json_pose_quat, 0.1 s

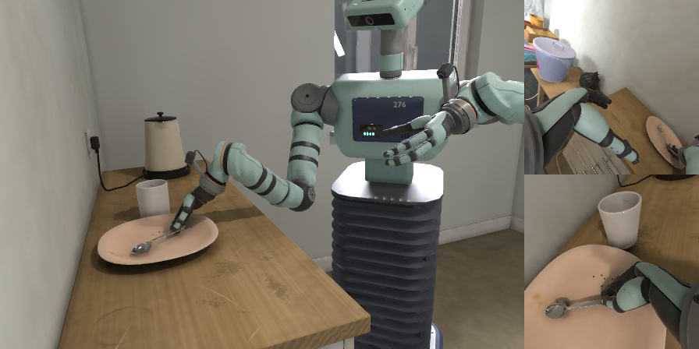R 575 -399 876, 77 -16 -62, -53 -70 -47, 0, tips 13 33 104, 18 41 105, 3 45 105. L 517 56 1075, 9 -94 -32, -95 -18 25, 81, tips 13 10 103, 18 -89 104, 3 -89 105. Camera 1203 135 1204, -87 -42 -26, -43 90 -5
{"right": {"position": [0.575, -0.399, 0.876], "rotation": [0.094, -0.820, 0.373, -0.424], "gripper": 0.000, "thumb": [0.013, 0.033, 0.104], "index": [0.018, 0.041, 0.105], "middle": [0.003, 0.045, 0.105]}, "left": {"position": [0.517, 0.056, 1.075], "rotation": [0.446, 0.670, -0.461, 0.373], "gripper": 0.081, "thumb": [0.013, 0.010, 0.103], "index": [0.018, -0.089, 0.104], "middle": [0.003, -0.089, 0.105]}}

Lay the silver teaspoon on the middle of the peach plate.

{"right": {"position": [0.576, -0.399, 0.878], "gripper": 0.001, "thumb": [0.013, 0.032, 0.104], "index": [0.018, 0.042, 0.105], "middle": [0.003, 0.047, 0.105]}, "left": {"position": [0.517, 0.057, 1.075], "rotation": [0.445, 0.670, -0.462, 0.374]}}
